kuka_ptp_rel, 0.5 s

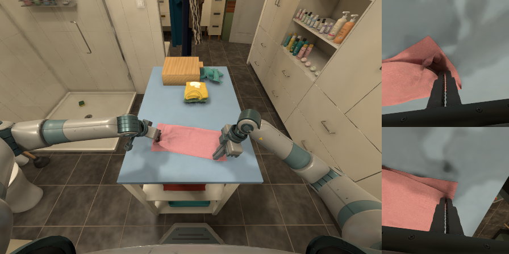R joints 34 35 -46 123 -118 98 152, 469 -118 18, 0 31 -95, -100 -3 -1, 4. L joints 66 48 -93 120 37 -63 62, 601 175 19, 50 -20 -85, 37 93 0, 4. Torso joints 768. Base. Head 0 50. Camera 131 1 639, 64 0 -77, 0 -100 0

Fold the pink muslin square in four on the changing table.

R: PTP_REL {A1 -0.83, A2 2.12, A3 1.07, A4 0.58, A5 1.02, A6 -0.71, A7 -1.22}
R: GRIP(7.0)
L: GRIP(7.2)
